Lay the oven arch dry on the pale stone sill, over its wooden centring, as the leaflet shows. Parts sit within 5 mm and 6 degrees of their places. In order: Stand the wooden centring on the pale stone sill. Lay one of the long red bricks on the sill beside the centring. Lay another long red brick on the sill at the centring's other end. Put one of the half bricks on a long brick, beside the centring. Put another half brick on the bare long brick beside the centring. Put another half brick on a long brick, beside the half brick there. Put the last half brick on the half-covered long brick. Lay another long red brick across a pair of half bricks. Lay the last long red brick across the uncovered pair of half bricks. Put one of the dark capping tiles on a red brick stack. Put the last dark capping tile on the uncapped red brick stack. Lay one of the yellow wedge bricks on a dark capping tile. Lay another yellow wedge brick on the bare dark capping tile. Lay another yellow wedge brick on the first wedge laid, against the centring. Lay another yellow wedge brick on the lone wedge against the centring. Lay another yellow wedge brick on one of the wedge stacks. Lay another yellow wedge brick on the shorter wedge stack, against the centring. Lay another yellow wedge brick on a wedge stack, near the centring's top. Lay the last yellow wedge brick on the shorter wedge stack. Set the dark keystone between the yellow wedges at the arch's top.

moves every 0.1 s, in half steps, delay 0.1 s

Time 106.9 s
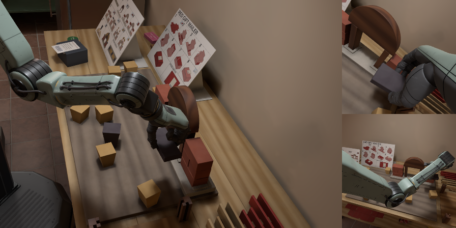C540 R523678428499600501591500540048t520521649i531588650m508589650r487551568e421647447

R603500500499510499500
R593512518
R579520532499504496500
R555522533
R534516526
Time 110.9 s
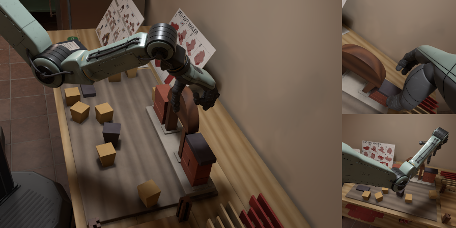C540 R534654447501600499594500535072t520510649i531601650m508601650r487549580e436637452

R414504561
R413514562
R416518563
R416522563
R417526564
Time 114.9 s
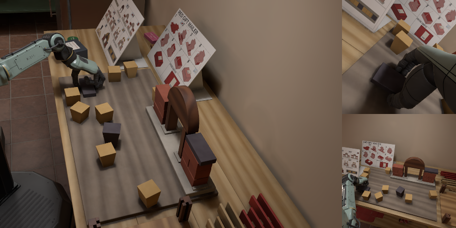C540 R437723550500600500594500535060t520516649i531595650m508595650r487549580e363665464

Rt500504500i500495500m500495500
Rt500504500i500495500m500495500
Rt500504500i500495500m500494500
Rt500505499i499498499m500497499r500500499
Rt501517498i499494499m500494498r500500497
R500496500t502527495i499489498m500489496r500500496
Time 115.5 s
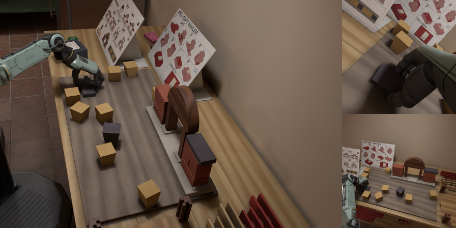C540 R437723550500600500594500535051t520519649i531589650m508589650r487549580e363665464

R504480499t502528494i499487498m499488496
R510464496t502529493i499484497m499485495r500500497
R528450486r500500497
R551442475r500500497
R570444466m500485496r500501497
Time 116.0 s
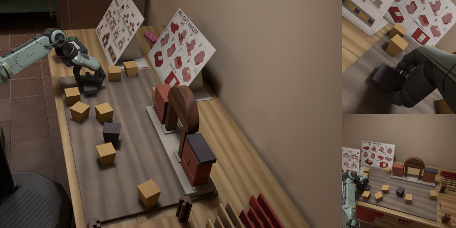C540 R440717549500600500594500535048t520521649i531589650m508589650r487549574e363665464

R580452461r500501497
R581456460
R581456460r500501497
R581456460
R581456460
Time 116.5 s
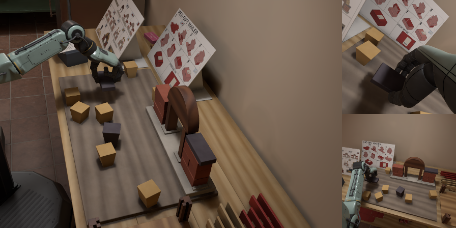C540 R461704538499600500594501535048t520521649i531589650m509589650r487550570e368665472

R583458459r500501498
R583458459
R581456460
R580456459
R580456459
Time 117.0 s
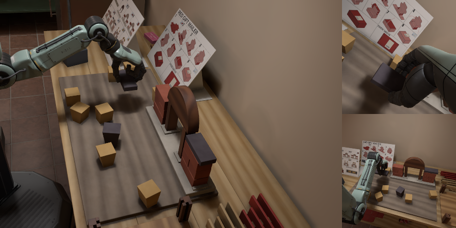C540 R484692527499600500594501535048t520521649i531589650m509589650r487551567e384664479

R581458460
R585462462
R588468464
R584482471
R575494480
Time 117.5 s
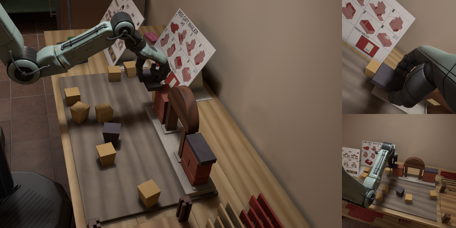C540 R507682516499600500594501535048t520521649i531589650m509589650r487551567e405658481

R558504488
R535508496
R516506499
hold
R499498501
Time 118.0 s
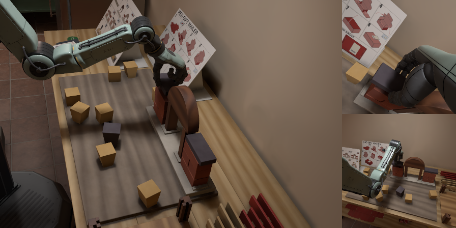C540 R521683513499600500594501535048t520521649i531589650m509589650r487551567e415653482

hold
hold
hold
R500510494
R502522490
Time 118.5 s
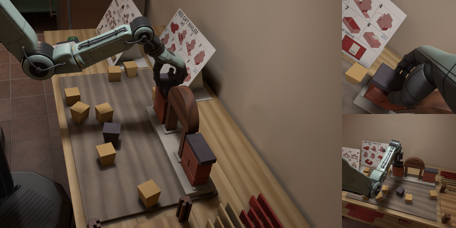C540 R521683513500600500594500535048t520521649i531589650m509589650r487551567e415653482

R500524489499500501500
R502516493
R501508496
hold
hold
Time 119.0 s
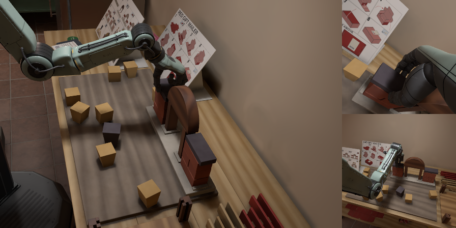C540 R522688511499600499594501535048t520521649i531589650m509589650r487551567e414654481

R499502499t501522496i498489498m499489497
Rt500508499i499496499m500496499
R500502500t500499500i500501500m500501500
hold
Ri500501500m500501500
Rt501500500i500501500m500501500
Rt500498500i500503500m500503500
Rt500494500i500507500m500507500r500499504
Rt499491500i500509500m500509500r500498506
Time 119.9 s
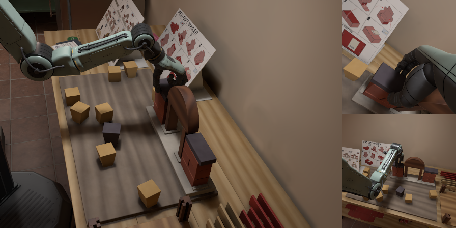C540 R522688511499600499594501535054t520518649i531592650m509592650r487551567e414654481

Rt500494500r500499507
Rr500499507
R499496501r500499506
R496482510499500499500
R491464523494500497500t500501500r500499502
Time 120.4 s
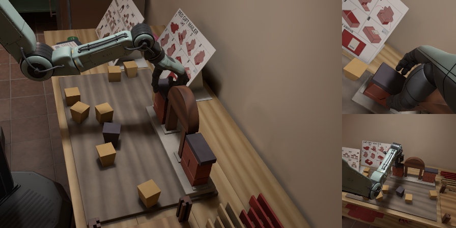C540 R522688511499600499594501535070t520511649i531600650m509601650r487549577e414654481

R487448544485500496500m499500500r500500501
R485442559476498493500t500499500i500502500m499502500r500500501
R486458563469498488500
R491482559466498485500
R492510558465498487500
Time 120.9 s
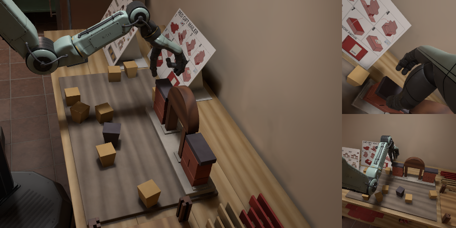C540 R519676523506598482593501536072t520511649i531602650m508602650r487549579e415652490

R492530555465498487500
R492554555465496487500
R492574555466496485500
R492586549469498485500
R494586540473498487500
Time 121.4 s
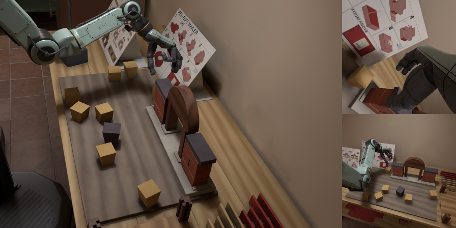C540 R517686537519585452593501537073t520510649i531602650m508602650r487549580e411651501

R495570524485496493500
R498548510494498497500
R500524500
hold
hold
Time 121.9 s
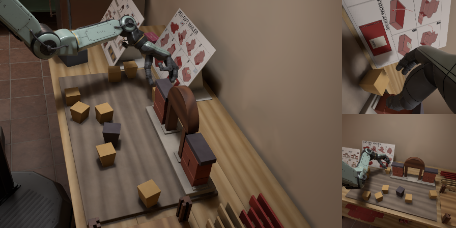C540 R517702542524576440592500538073t520510649i531602650m508603650r487549580e410650507

hold
R500520500
R500542500
R500554500
R500558500t500502500i500498500m500498500
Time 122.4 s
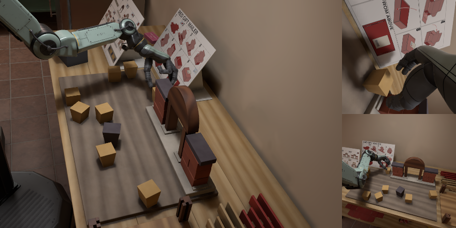C540 R516706542524577441592500538073t520510649i531602650m508603650r487549580e410650507

R499552499t500505500i500495500m500495500
R499540499i500495500
R500520500t499505500i500495500m500495500
Rt499504500i500495500m500495500
Rt500504500i500495500m500495500
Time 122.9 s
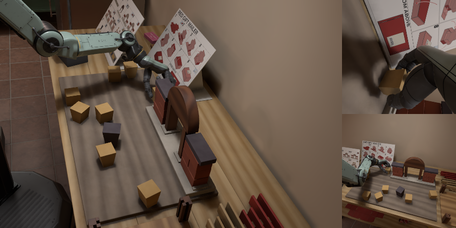C540 R516718542524577440592500538063t520515649i531597650m508597650r487549580e412648508

Rt500504500i500495500m500494500
R500500500t500504500i500495500m500494500
Rt500504500i500495500m500495500
Rt500500499i499500500m500499500
Rt501511498i499496499m500495498r500500499
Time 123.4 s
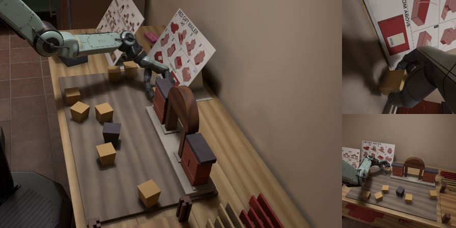C540 R516718542524577441592500538052t519519649i531590650m508590650r487549580e412648508

R499496499t502522496i499491498m500491497r500500496
R500480500504500501500t502529495i499487498m500487496
R501458499508500503500i499487498r500500496
R501430499514500506500t501528494i499485498m500485496r500500497
R501412496518502507500i499485497r500500497
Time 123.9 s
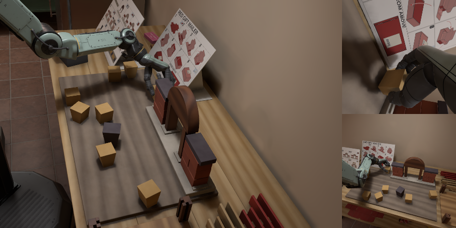C540 R517714542524579443592500538049t520522649i531590650m508589650r487549575e411650506

R503398494520502509500r500501497
R503394489520500509500
R507394479523502509500r500501497
R512396469524502510500
R513398459524502510500r500501497
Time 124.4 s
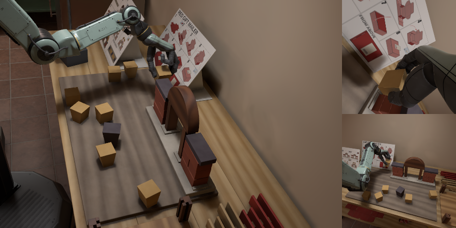C540 R517688540517590460593500538048t520522649i531589650m509589650r487550571e411651501

R516402451524502510500
R519406442524502510500
R522408437524502510500r500501499
R522414431522502512500
R524418427522502512500
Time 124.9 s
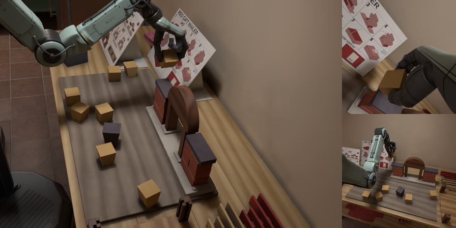C540 R521663527508598482593499537048t520522649i531589650m509589650r487551568e421648494

R524424424524500510500
R525426420524500510500
R527428418525502512500
R527430418527502510500
R527434415527502510500
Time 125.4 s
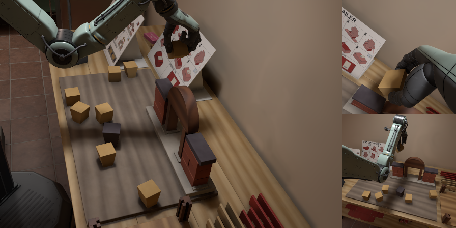C540 R527642507498600505593500537048t520522649i531589650m509589650r487551567e436639481

R527438413527502510500
R527442410527502510500
R527446410528502512500
R527450407530502510500
R528454406530502510500
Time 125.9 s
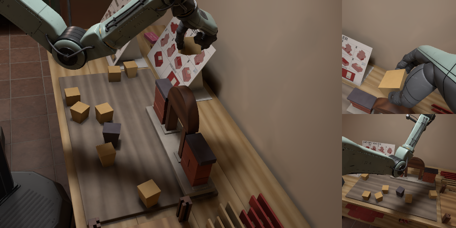C540 R534626485488594530594501535048t519522649i531589650m509589650r487551567e448626461

R530462404527502510500
R528468406525500509500
R525478411523502506500
R524486421517502506500
R522494428513502504500
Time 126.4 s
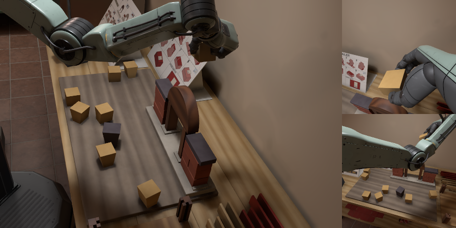C540 R542616460480582553594500535048t519522649i531589650m509589650r487551567e454609441

R518500438508502503500
R515506446504502501500
R515508452503500500500
R512510458
R510510465
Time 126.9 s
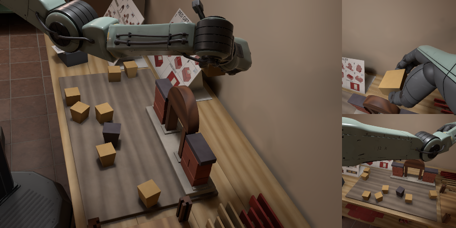C540 R547616443477576560594501535048t519522649i531589650m509589650r487551567e457592430

R507508476
Rt504528493
hold
hold
hold
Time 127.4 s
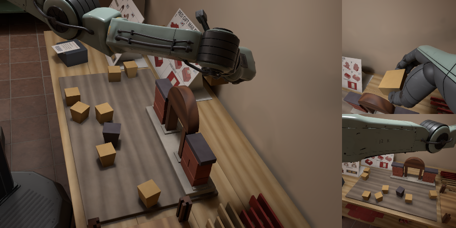C540 R549618438477576560594500535048t520521649i531589650m509589650r487551567e458584427

hold
hold
R500504500e500506500
R500514500e499516501
R500524500e497526500
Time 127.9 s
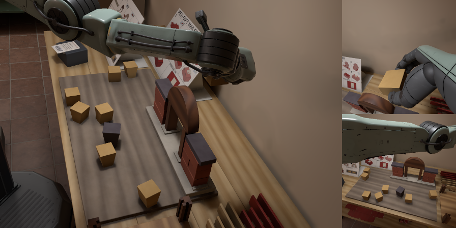C540 R549619438477577560594500535048t520521648i531589650m509589650r487551567e458585427

R500532500e500534500
R499540499e500542500
R499546499e499546499
R500554500e499548499
R499552501e500546500
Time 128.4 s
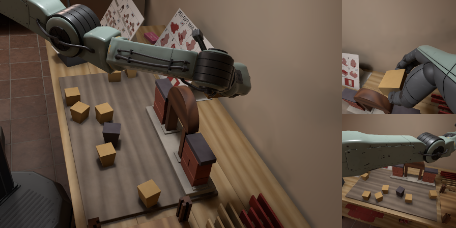C540 R549631438478577560594500535048t520521648i531589650m509589650r487551567e458595427

R499546501e500544500
R500538500e500542500
R499542499e500542500
R499542499e500542500
R500542500e500544500
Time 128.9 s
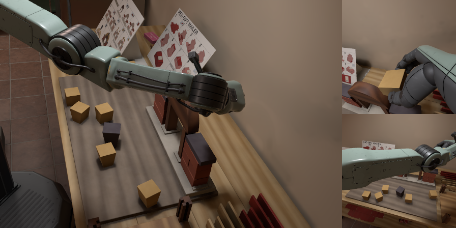C540 R549645438477577560594500535048t520521648i531589650m509589650r487551567e458607427

R500540500e500544500
R499540501e500544500
R500540500e500542500
R500540500e500540500
R499542499e500542500
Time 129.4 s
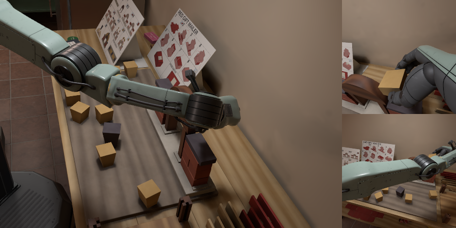C540 R549657438478577560594500535048t520521648i531589650m509589650r487551567e458620427

R499542499e500544500
R500540500e500544500
R500542500e500544500
R499542501e500544500
R499540501e500542500
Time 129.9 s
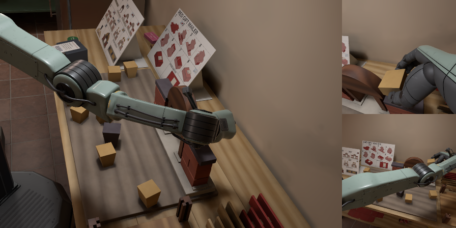C540 R549669438477577560594500535048t520521648i531589650m509589650r487551567e458632427

R500534500e500538500
R499526499e501536499
R499514499e499524501
hold
hold
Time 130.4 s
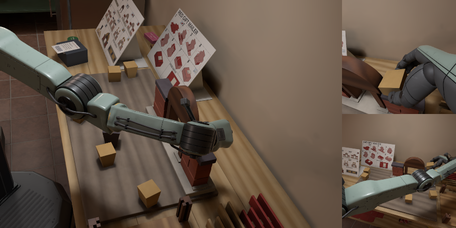C540 R549676438477577560594500535048t520521648i531589650m509589650r487551567e458642427

R499500501
hold
hold
R496510504501500499500
R491520511503502497500
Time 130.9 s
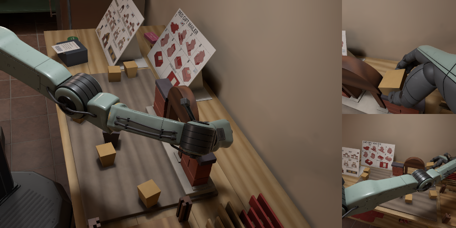C540 R549677438478577560594500535048t520521648i531589650m509589650r487551567e458642427

R490522513
R494516511501500499500
hold
R499500501
hold
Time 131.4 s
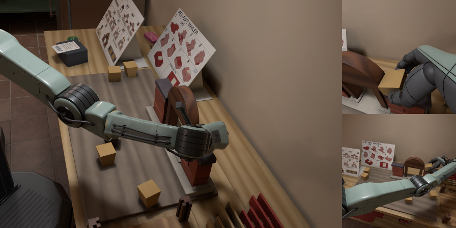C540 R547681441479576561594498534048t520521648i531589650m509589650r487551567e456652429

hold
R500502500t502521496i499490498m499489497
R500504500t501507499i500496499m499496499
Rt499500500i500501500m500501500
Rt499500500
Rt499500500
Rt500499500i500501500m500501500
Rt500497500i500503500m500503500
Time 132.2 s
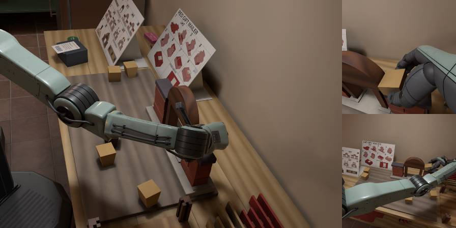C540 R547681441479576561594498534052t521519649i532591650m509591650r487551567e456652429

Rt499494500i500507500m500508500r500499503
Rt499492500i499509500m500509500r500497507
Rm500507500r500497508
Rt500497500r500498507
R500498500r500500505
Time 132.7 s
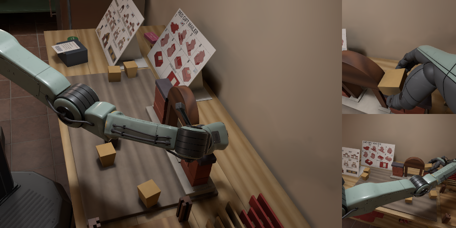C540 R547681441479576561594498534069t520512649i531600650m509600650r487549574e456652429

R500492500e500494500
R500480500r500500502e500482500
R500468500e500470500
R500456500r500500501e500464500
R499456501e500464500
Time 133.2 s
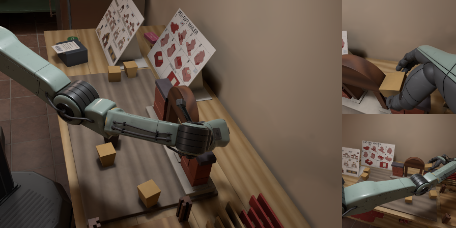C540 R547677441479576561594498534071t520511649i531601650m509601650r487548579e456648429

R500460500e500462500
R500466500e500464500
R500466500e500466500
R500466500e500466500
R500464500e500466500
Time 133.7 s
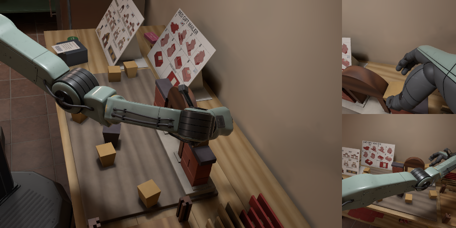C540 R547666441479576561594498534071t520511649i531601650m509601650r487548580e456638429

R500468500e499468501
R500468500e499468501
R500468500e500468500
R500468500e500468500
R500470500e499468501
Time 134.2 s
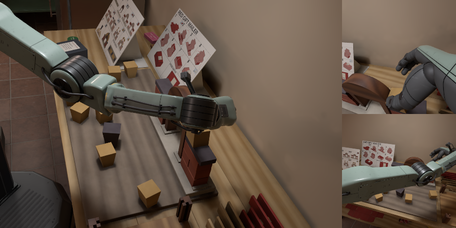C540 R547657441479576561594498534071t520511649i531601650m509601650r487548580e456629429

R500468500e499466501
R499466501e499466501
R500468500e499464501
R500476500e499468501
R499488499e499482501
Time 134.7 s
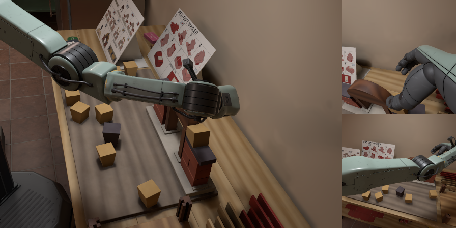C540 R547648441479576561594498534071t520511649i531601650m509601650r487548580e456620429

hold
hold
hold
hold
R502484490499506499500
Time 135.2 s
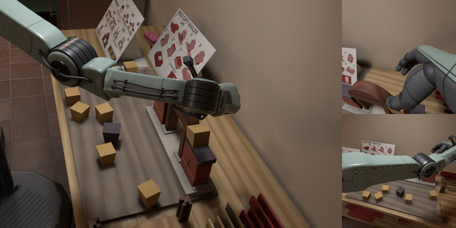C540 R547646440479576561594498534071t520511649i531601650m509601650r487548580e456617429

R500476480497512500500
R490488481497516500500
R477504491496516499500
R472510497496516499500
R470512501497516500500i500501500m500501500
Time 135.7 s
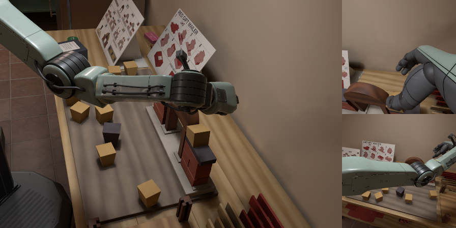C540 R545644437488578561598498522071t520511649i531601650m509601650r487548580e452627429

R465520504497518500500
R458526505496518501500i500501500
R456530506496520501500
R453532509494522500500
R446538511494524500500
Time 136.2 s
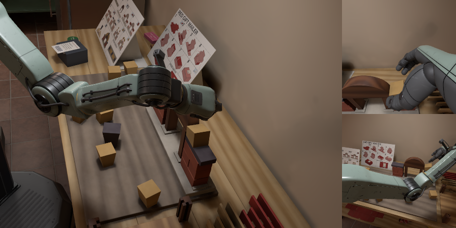C540 R535651438500581559600498503072t520511649i531602650m509602650r487548580e440648434

R442540512494526503500
R436544512494530503500
R429550513491532503500
R426552513491534503500
R428552515493534504500
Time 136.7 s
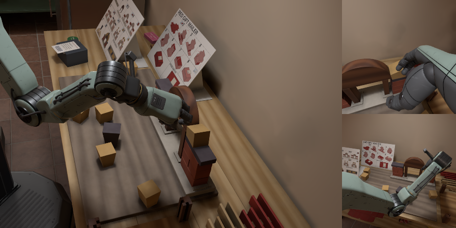C540 R517663441515585551596498474072t520511649i531602650m509602650r487548580e421669445

R428552515491534506500
R428552515491534506500
R428554515493534507500
R428554515493534507500
R428554515493534507500
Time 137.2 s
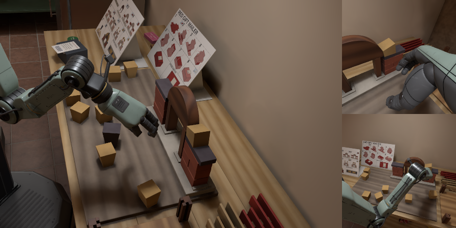C540 R497678444527589537582499443072t520511649i531602650m509602650r487548580e397684460

R429554516494536508500
R431554515494536508500
R432554513494534508500
R438556513494532508500
R448556512494530508500
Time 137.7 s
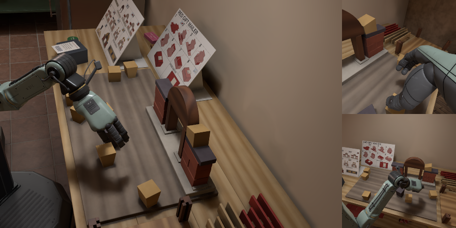C540 R478692447531592522558500419072t520511649i531602650m509602650r487548580e371688472

R467548507497522506500
R486540503499514504500
R497524500
hold
hold
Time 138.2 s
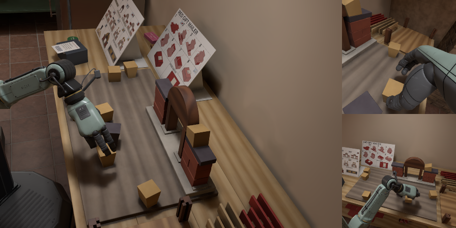C540 R472702448531594515545499411072t520511649i531602650m509602650r487548580e360688473

hold
R499518501501500501500
R500538500
R500552500
R500556500t500502500i500498500m500498500
R499548501t500506500i500495500m500495500
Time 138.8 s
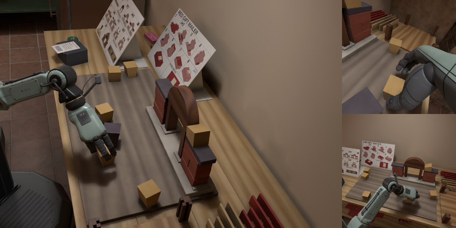C540 R472710448530594516545501411072t520511649i531602650m509602650r487548580e357688474

R499536501i500495500m500495500
R500520500t500505500i500495500m500494500
Rt499504500i500495500m500494500
Rt499504500i500495500m500494500
Rt500504500i500495500m500494500
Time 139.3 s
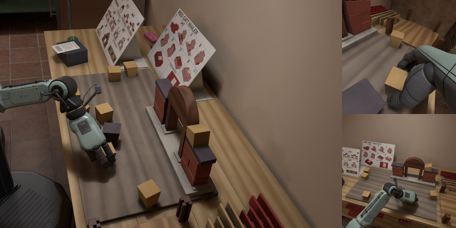C540 R472718448530594516545500411058t520517649i531595650m509594650r487548580e354687474

Rt500504500i500495500m500499499
Rt500499500i500495500
Rt500505500i500498500m499496499
Rt501516498i499493499m499490498r500500497
R500496500t502527495i499489498m499486497r500500496
